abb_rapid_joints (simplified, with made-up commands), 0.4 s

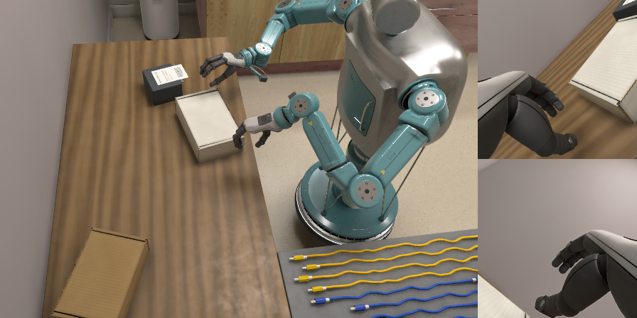R joints 49 53 -56 117 -44 -38 98, 624 -175 930, 85 25 -47, 45 14 88, 51, tips 15 14 124, 21 80 125, 4 79 125. L joints 72 32 -52 118 33 -91 51, 571 114 912, 17 -4 -98, -97 18 -18, 40, tips 15 -19 124, 21 -74 125, 4 -75 126. Torso joints 189. Base. Camera 902 921 1940, -22 -58 -79, -96 28 6
T_ROB_R: MoveAbsJ [49.4,53.0,-55.8,117.5,-43.7,-37.8,97.8], v10, fine, tool0;
T_ROB_R: g_MoveTo 50.6;
T_ROB_R: Set_thumb [15.3,13.8,124.5];
T_ROB_R: Set_index [21.1,79.6,125.2];
T_ROB_R: Set_middle [4.2,79.4,125.1];
T_ROB_L: MoveAbsJ [72.2,32.2,-52.3,118.5,33.2,-91.5,51.5], v10, fine, tool0;
T_ROB_L: g_MoveTo 40.2;
T_ROB_L: Set_thumb [15.2,-19.4,124.0];
T_ROB_L: Set_index [20.8,-74.5,125.0];
T_ROB_L: Set_middle [4.3,-74.7,125.5];
Set_torso [189.0];
Set_base [0.0,0.0,0.0];

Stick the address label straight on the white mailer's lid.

T_ROB_R: MoveAbsJ [49.6,52.9,-56.0,117.9,-43.3,-38.2,97.2], v400, fine, tool0;
T_ROB_R: Set_thumb [15.2,13.9,124.4];
T_ROB_R: Set_index [21.3,78.9,125.8];
T_ROB_R: Set_middle [4.2,79.7,125.6];
T_ROB_L: MoveAbsJ [72.0,32.6,-52.1,119.0,33.5,-91.5,51.5], v400, fine, tool0;
T_ROB_L: g_MoveTo 40.4;
T_ROB_L: Set_thumb [15.4,-19.2,123.9];
T_ROB_L: Set_index [20.8,-74.7,125.0];
T_ROB_L: Set_middle [4.3,-74.6,125.6];
Set_base [34.9,-61.1,-7.4];
